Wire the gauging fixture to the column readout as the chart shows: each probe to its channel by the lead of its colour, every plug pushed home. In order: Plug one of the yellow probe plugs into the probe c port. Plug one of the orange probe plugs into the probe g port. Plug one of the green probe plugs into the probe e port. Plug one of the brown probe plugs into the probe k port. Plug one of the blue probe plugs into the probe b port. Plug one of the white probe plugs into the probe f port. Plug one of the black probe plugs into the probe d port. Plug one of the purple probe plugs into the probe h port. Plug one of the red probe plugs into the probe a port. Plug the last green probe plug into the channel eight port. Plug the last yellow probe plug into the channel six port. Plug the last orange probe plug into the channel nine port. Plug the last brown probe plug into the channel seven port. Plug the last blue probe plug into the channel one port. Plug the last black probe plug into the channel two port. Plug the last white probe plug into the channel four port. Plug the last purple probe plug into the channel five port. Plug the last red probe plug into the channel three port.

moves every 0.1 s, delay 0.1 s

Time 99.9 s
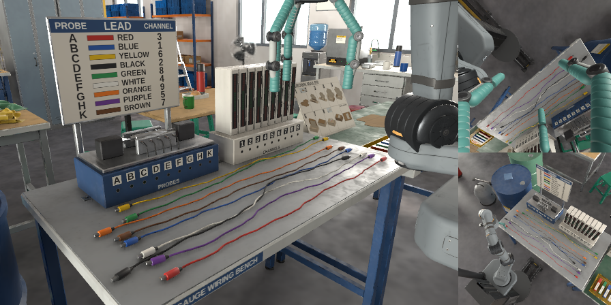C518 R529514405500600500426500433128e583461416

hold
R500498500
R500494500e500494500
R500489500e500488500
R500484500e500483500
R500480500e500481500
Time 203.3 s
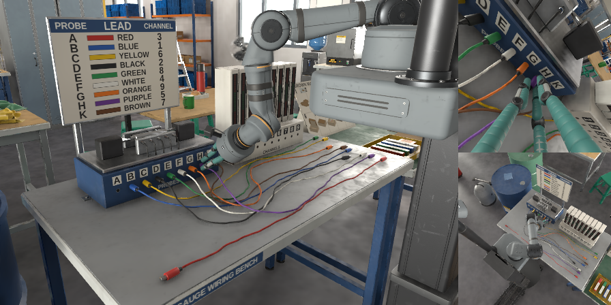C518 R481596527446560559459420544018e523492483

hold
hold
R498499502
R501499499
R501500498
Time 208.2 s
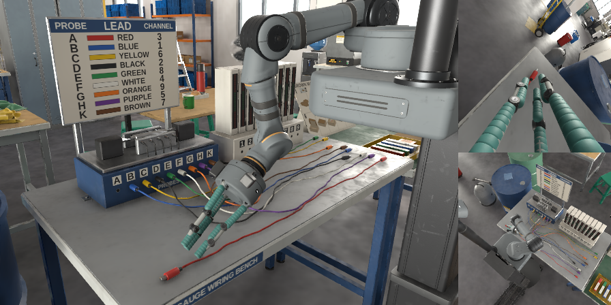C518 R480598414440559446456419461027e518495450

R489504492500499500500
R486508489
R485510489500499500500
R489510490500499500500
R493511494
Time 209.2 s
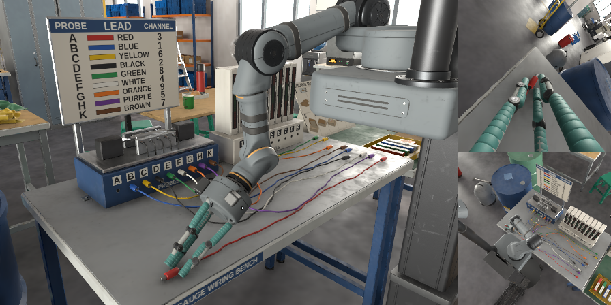C518 R472605408440558445457419460027e515502448

R500503501
hold
hold
hold
R500500500
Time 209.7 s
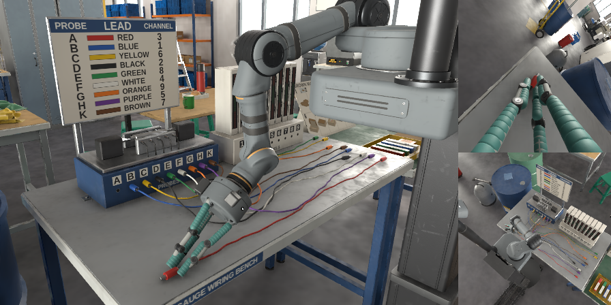C518 R472606408441558445457419460018e515503448

R500493499
R500484499
R500477500
R500477500
R500486500
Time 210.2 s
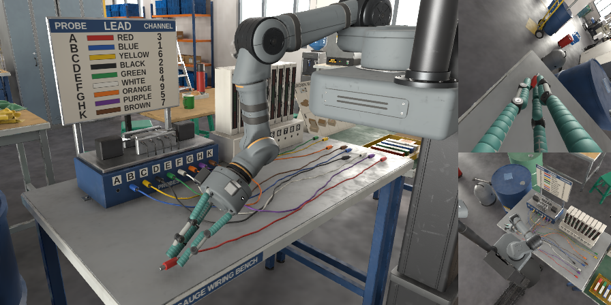C518 R472598408441559445457419460018e515497448

R499496499
hold
R500500500
hold
hold
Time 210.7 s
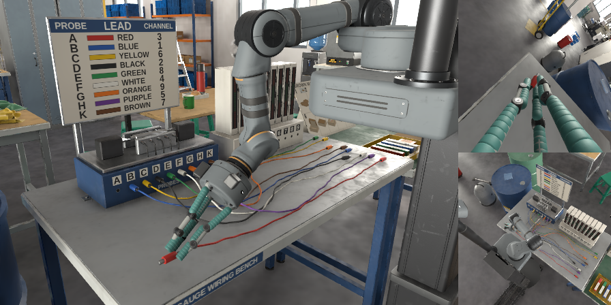C518 R472596408441558445457419460018e515493448

R493496507501501500500
R485492516501503500500
R478488527500509499500
R472486535499516500500
R470487538500520500500
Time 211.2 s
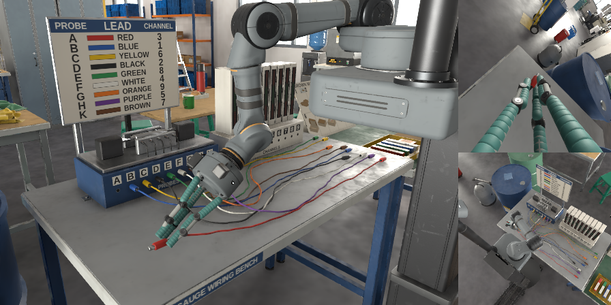C518 R464592417436559451453419465018e513489452

R472490538500522500500
R474493536500524500500
R477495533501524500500
R480497530501524500500
R483498527501525500500
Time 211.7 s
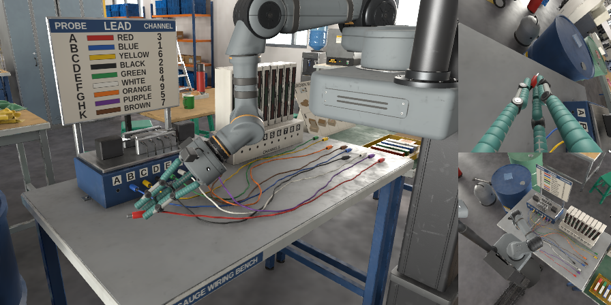C518 R450587437422560481442420487018e514484453

R486500525501524500500e497501479
R488502525501524500500
R488503524501525501500
R490504522501524500500
R492505521500524500500
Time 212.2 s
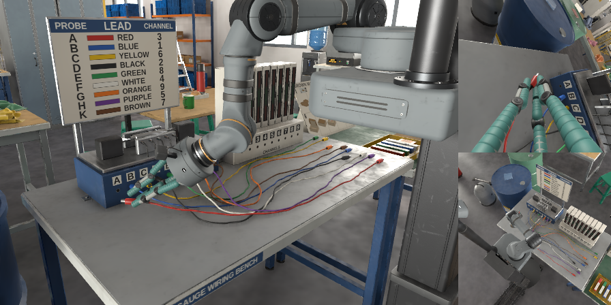C518 R443588451422559517442420513018e512485445

R491506520500524500500
R491508520501524500500
R491509520501523500500
R491510520500522500500
R490509519500519500500
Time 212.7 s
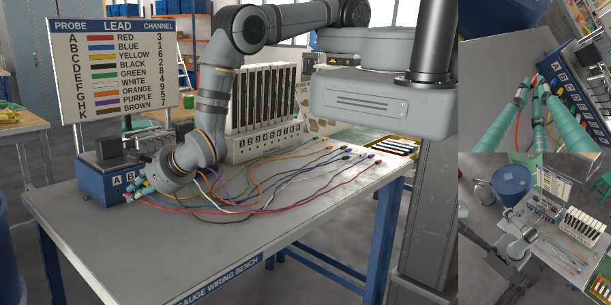C518 R438592463437560549453420537018e504491437

R488508520501513500500
R485508520500508500500
R486505517
R489502512
R495500507
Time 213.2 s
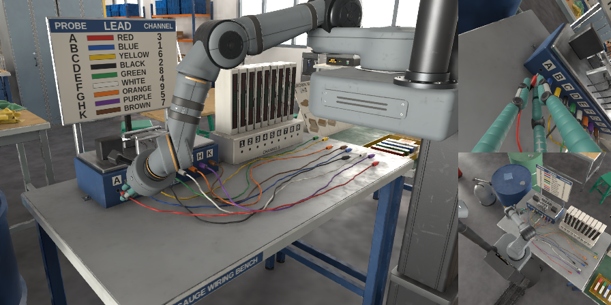C518 R431596473447560560460420545018e494498439

hold
hold
hold
hold
hold
R497501501500501500500
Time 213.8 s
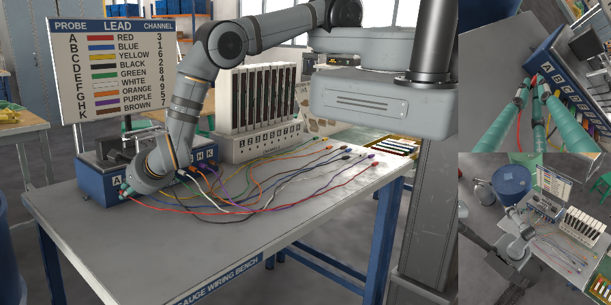C518 R430596474446560560460420544018e494498441

R495501503
R495501504
R496500503500500500500
R497499504
R496499505
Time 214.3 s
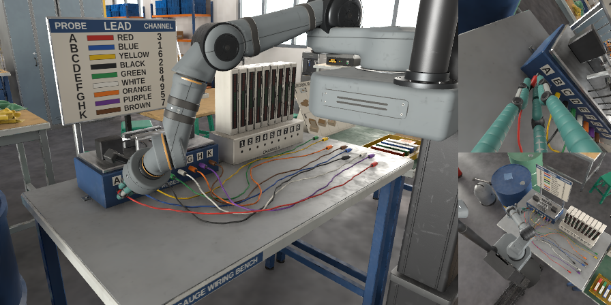C518 R428596475447560560460420545018e493499441

R495500506
R493500507
R492500508
R491500509
R492500509
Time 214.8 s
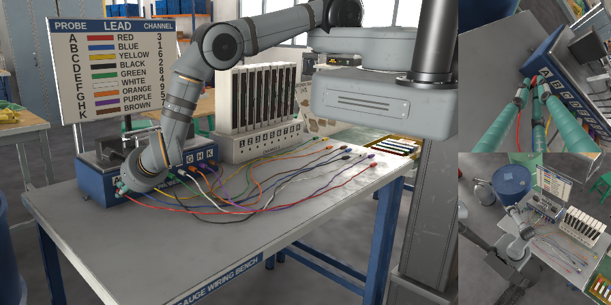C518 R426596477448561560460420545018e491499443

hold
R498499502
R501499499
R502500498
hold
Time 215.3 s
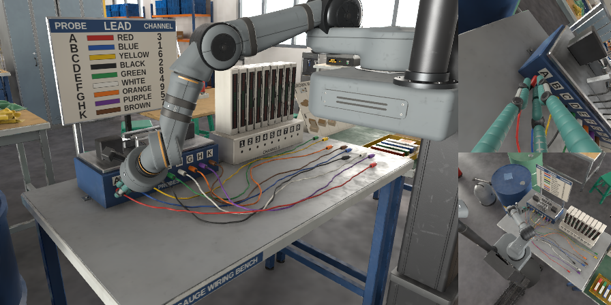C518 R426596478447560560460420545018e492499444

hold
hold
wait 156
R501499499
R500499500500500500515
R500499500500500500509
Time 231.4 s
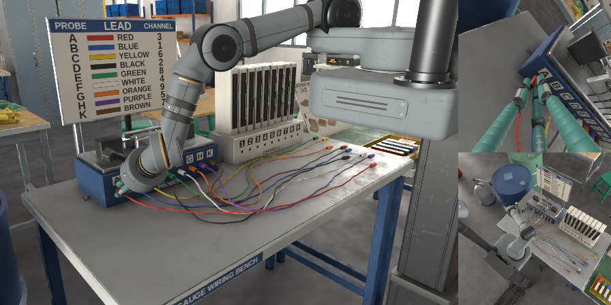C518 R426596478447560560461420545018e492500443

hold
R500501500
R500500500
R505494495
R513487490500501500500
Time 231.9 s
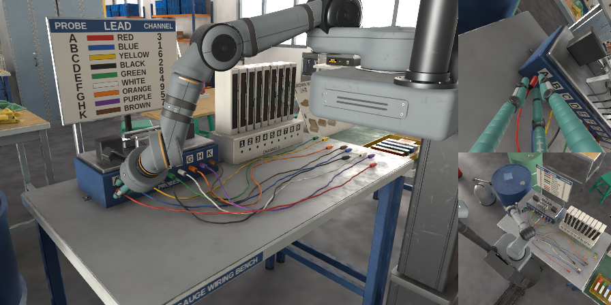C518 R426596478447560560461420545027e492500443

R525479491500503500500
R535474498500506500500
R544475511501508500500
R549479523501509499500
R550483530501509499500
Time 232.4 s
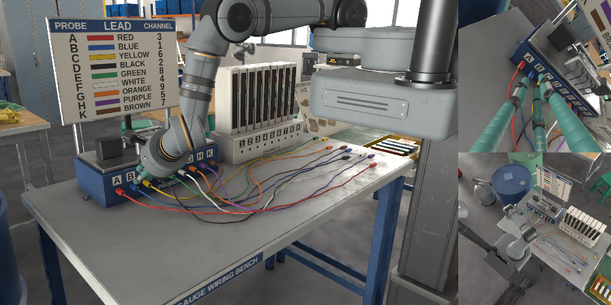C518 R444584477452559564465420548027e498486440

R550486534501508500500
R550489536501507500500e519486516
R549491537501507500500e519488518
R548493538501506499500e517489520
R548495539501505499500
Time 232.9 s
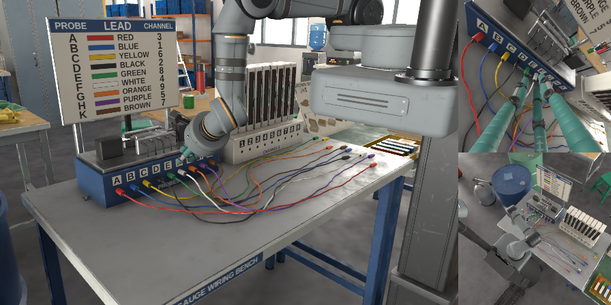C518 R471577496460559570471419552027e509475447

R547496539501505500500
R547496539500505500500
R546496539500504499500
R546497540501503499500
R545498540501503500500
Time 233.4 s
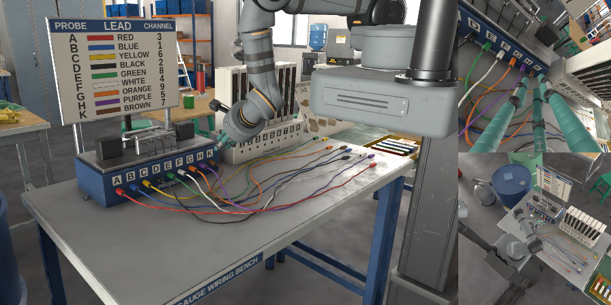C518 R496574517465559573474419553027e518471460

R545499540500503500500
R545500540500503500500
R546500541
R545501540501501500500
R544502540501501500500
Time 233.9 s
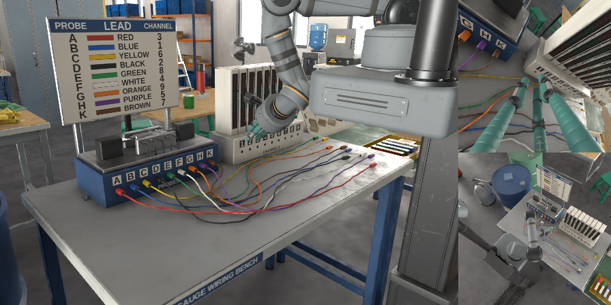C518 R521574539468559574477419554027e528473482

R544502540500501500500
R544502540
R541503537
R536502532
R530502527
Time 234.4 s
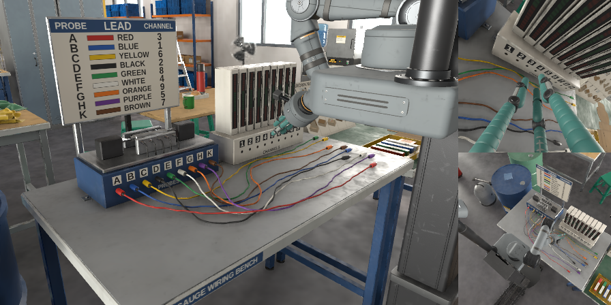C518 R545576560469559575477419554027e550475513

R524502522
R518501516
R513501511
R506501506
hold
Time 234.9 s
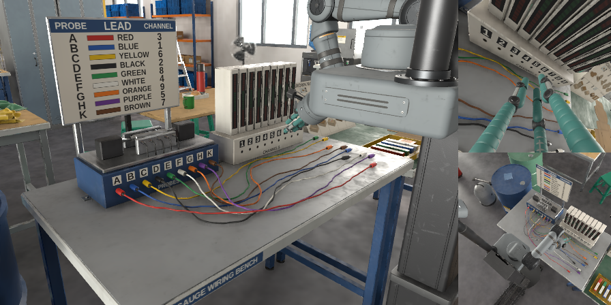C518 R556577569469559575477419554027e568476526

hold
hold
R504494506500501500505
R509490514500503500500
R518495526500509500500
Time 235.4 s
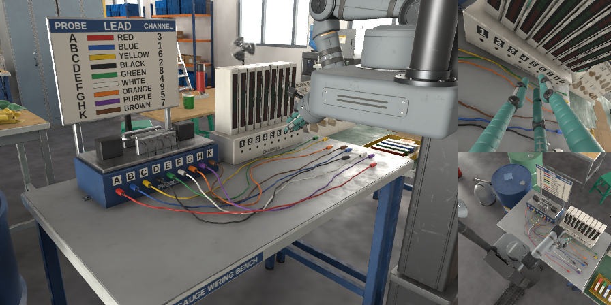C518 R557575572470559575478419554030e569475527

R524501536501516501497
R528507543501520501500
R531511546500522501500
R533514548500523501500
R533517548500523501500
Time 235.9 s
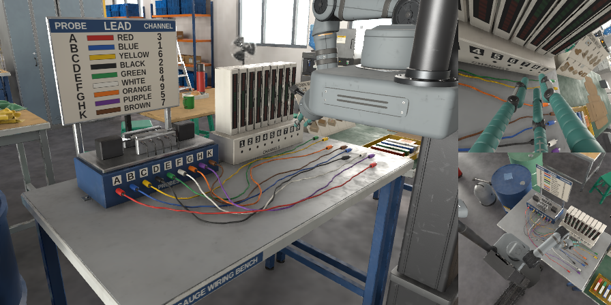C518 R571578593495558581498418558029e573475534

R531519547500522501500
R530521546500521501500
R526521541500517500500
R522521536500513500500
R518520529501509500500
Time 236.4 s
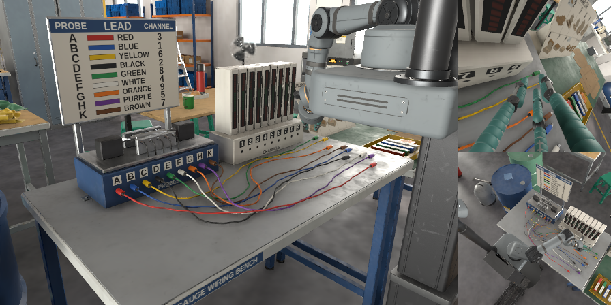C518 R587589618524558578520418554029e575487544

R513518523501505500500
R508515516
R504511510
R501506505
hold
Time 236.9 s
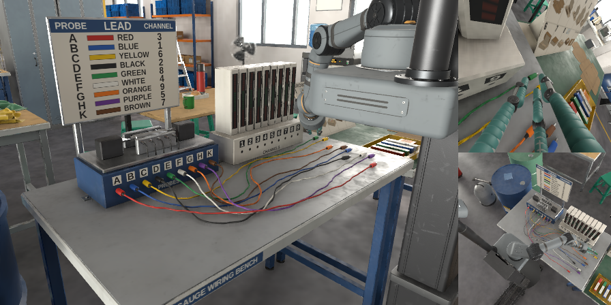C518 R593597628529557577524418552029e577500547

hold
hold
R502503507500501500500
R504506514499502500500
R505509517499504501500
R505511517500505501500
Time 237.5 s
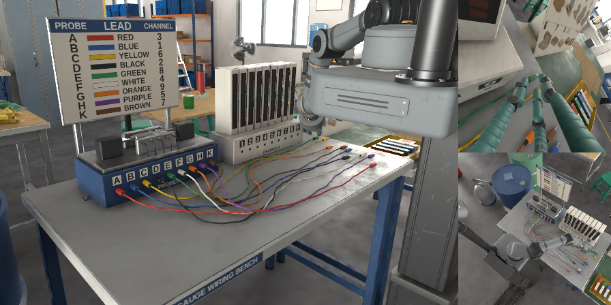C518 R594598631530558576525418552029e578503548

R504512513500504500500
R503512509
R502510505
R501508502
R500505501
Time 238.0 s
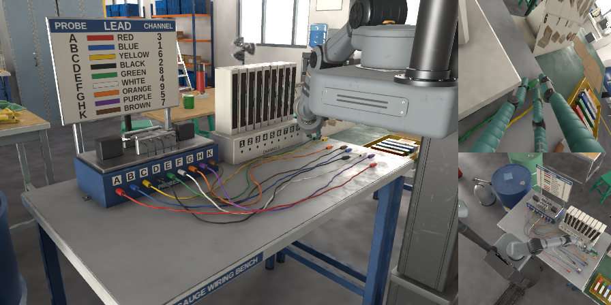C518 R596605637534558574528419551029e576515546

R500505501500500501472
R500505500
hold
hold
hold
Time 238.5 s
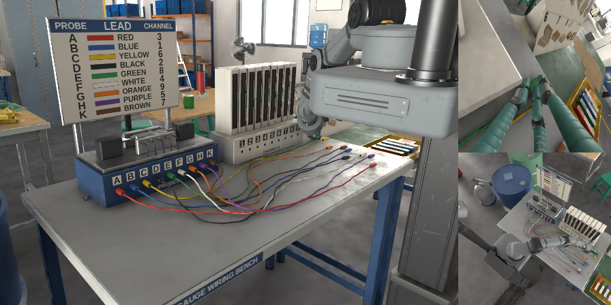C518 R596605637534558574528419551020e576517545

hold
R499501499
R500494499
R502484498
R505477496
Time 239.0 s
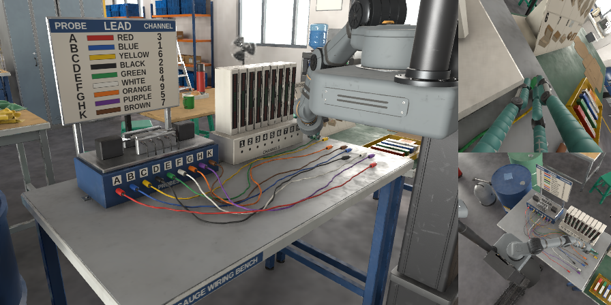C518 R596605637534558574528419551018e576515546

R507477493
R505485496
R502495499
R500500500500500499500
hold
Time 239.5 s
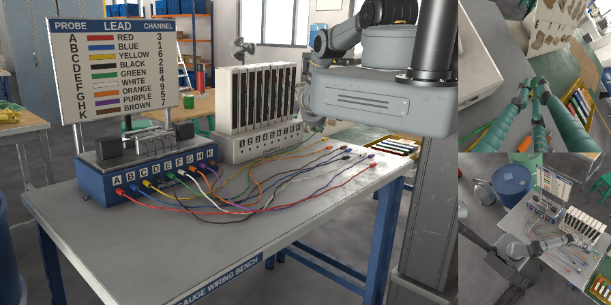C518 R598596635533558574529419551018e579502549

hold
hold
R499493499500497500500
R497486497500493500500
R496485492500488500500
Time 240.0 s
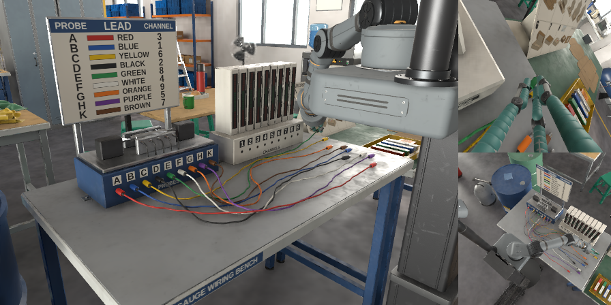C518 R598595635533558575527418551018e579501549

R495486488500484499500
R493489482499480500500
R490492478499477500500
R490496475500476500500
R490498473500476500500
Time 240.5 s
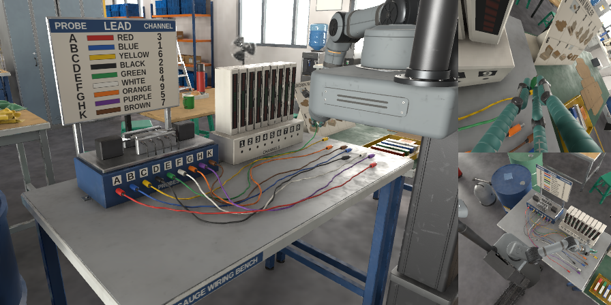C518 R594588627509558581508419557018e591489546

R490501472499476500500
R490503472499476500500
R490505473500476500500
R490506473500476500500
R489508474499476500500
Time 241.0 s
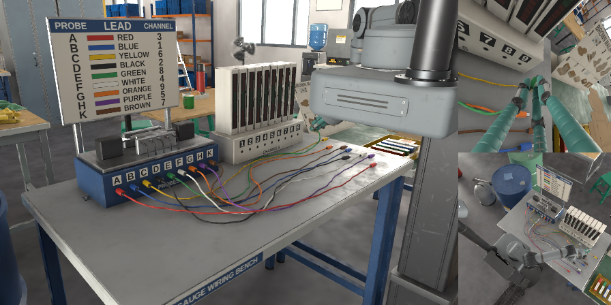C518 R589588613475558577482419555018e608487542

R487510477499476500500
R486511483499478500500
R486510490500481499500
R484510499500486499500
R481509507500492500500
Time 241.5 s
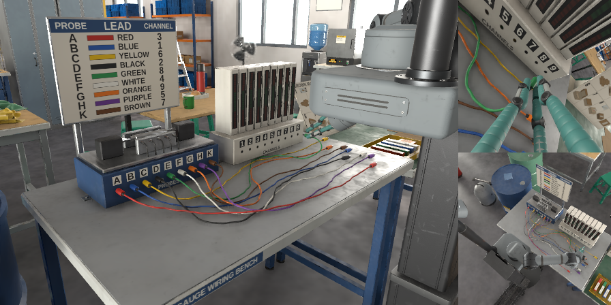C518 R582593602447559561461419544018e619492541

R484506510
R489503510500499499500
R494500506
hold
hold
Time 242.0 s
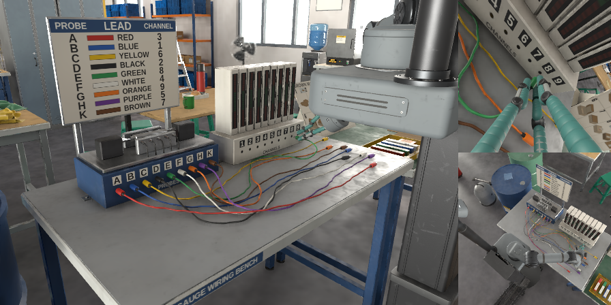C518 R574596606442560556457420541018e615497543

hold
hold
hold
R497500502500501500500
R495499503
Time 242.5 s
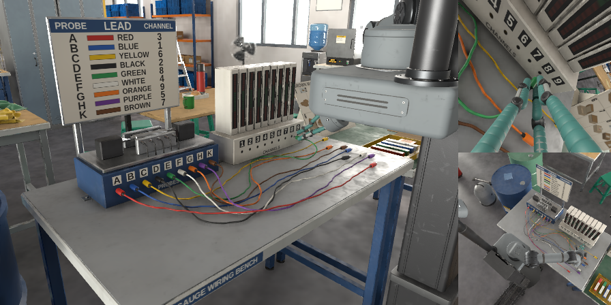C518 R574596606443559556457420541018e615497543

R494499503
R496500504
R496500504
R496500504
R495500505
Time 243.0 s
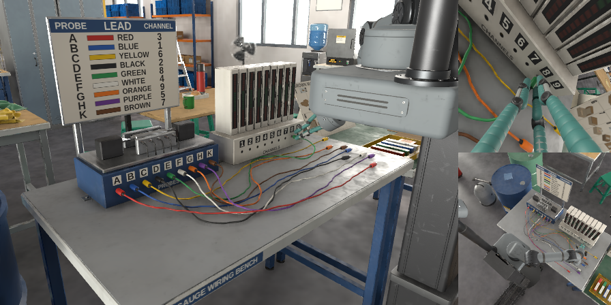C518 R572596608443559557457420541018e612497544

R494500507
R492500509
R491500509
R491499508501500501500
R493499506
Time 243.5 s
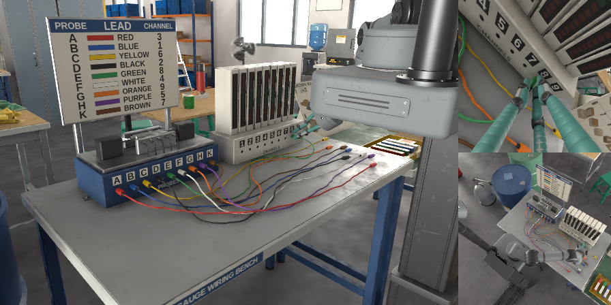C518 R570596610443560556457420543018e611497545

R498499502
R501499498
R501499497
hold
hold
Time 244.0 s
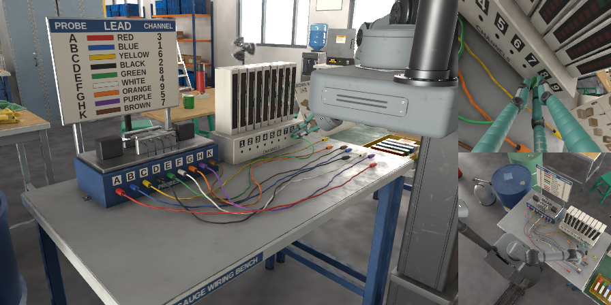C518 R570596610443559557458419542018e611497544

hold
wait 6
R500499499
R499499500500500500515
R499499500500500500509
hold
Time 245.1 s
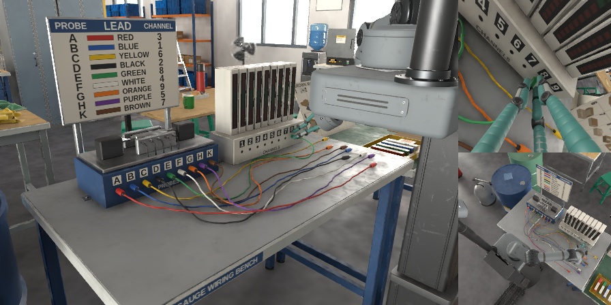C518 R570596610443559557458419542020e611497544

hold
R500499499
R505494494e506494495
R511487489500501500500
R517481487500507500500
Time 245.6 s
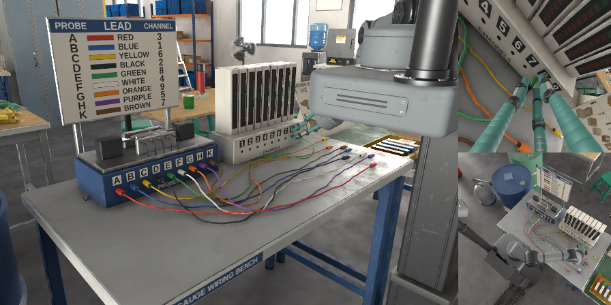C518 R571594609443559557458420542027e612496544

R518480488500513501500
R515483493500518500500
R513488497500521500500
R511492500500523500500
R511494503500524500500
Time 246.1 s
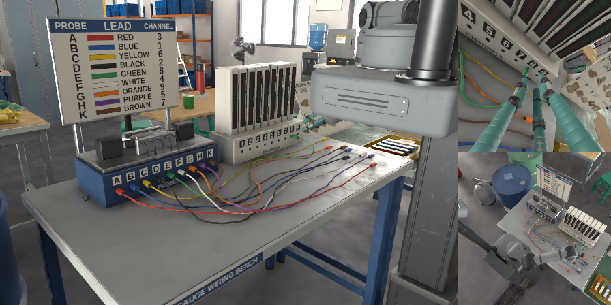C518 R580585604463559571473419552027e609483540

R509496505500524500500
R508498506500524500500
R507499508500524500500
R507500509500524500500
R507502510500524500500
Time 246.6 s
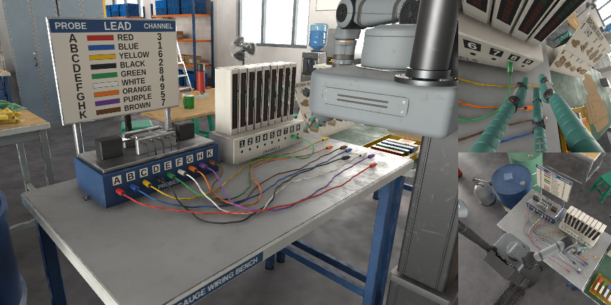C518 R585583607496559580498420559027e592480539

R507503510500524499500
R507504511500525499500
R507506512500525500500
R507509514501525500500
R507511516501524499500
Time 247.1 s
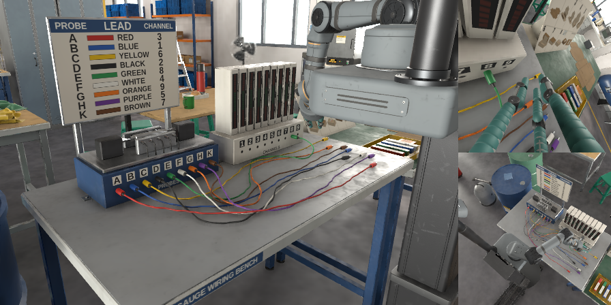C518 R590585613532559574524420555027e574483542

R508514516500522500500
R508515517500519500500
R510518517500514500500
R510520517500508500500
R509518514
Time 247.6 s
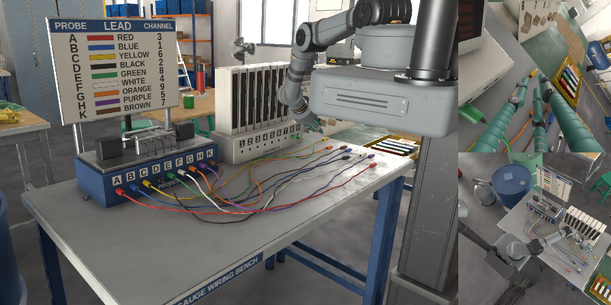C518 R595594622555560559540420544027e564498548

R506513510
R504507505501500501500
hold
hold
hold
